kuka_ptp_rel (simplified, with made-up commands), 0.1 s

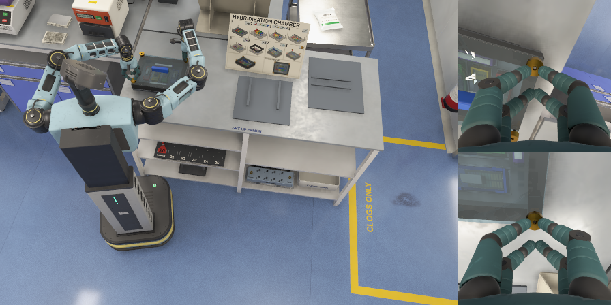R joints 80 54 -72 65 -99 97 -159, 558 -416 87, 0 0 -100, 98 -18 0, 8, tips 18 -12 131, 19 12 131, -19 8 131, -19 -6 132. L joints 104 -11 -109 62 -67 78 159, 464 -114 87, 0 0 -100, -1 100 0, 8, tips 18 12 131, 19 -12 131, -19 -6 130, -19 5 130. Torso joints 663. Base. Camera -905 -412 1660, 48 -8 -88, -12 -99 3

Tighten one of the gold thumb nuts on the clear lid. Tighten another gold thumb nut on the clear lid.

R: PTP_REL {A1 -0.55, A2 0.66, A3 0.59, A4 1.70, A5 -0.02, A6 0.17, A7 13.31}
R: GRIP(0.0)
R: SET_thumb({thumb_x -0.1, thumb_y 8.6, thumb_z -4.3})
R: SET_index({index_x 0.0, index_y -13.3, index_z -7.2})
R: SET_middle({middle_x 0.0, middle_y -12.8, middle_z -7.3})
R: SET_ring({ring_x 0.0, ring_y 12.6, ring_z -7.8})
L: PTP_REL {A1 -0.67, A2 -0.55, A3 0.97, A4 -0.62, A5 -1.01, A6 0.68, A7 -12.08}
L: GRIP(0.0)
L: SET_thumb({thumb_x -0.4, thumb_y -1.7, thumb_z -1.5})
L: SET_index({index_x 0.0, index_y 1.9, index_z -2.4})
L: SET_middle({middle_x 0.0, middle_y 1.9, middle_z -1.7})
L: SET_ring({ring_x 0.0, ring_y -1.8, ring_z -1.7})
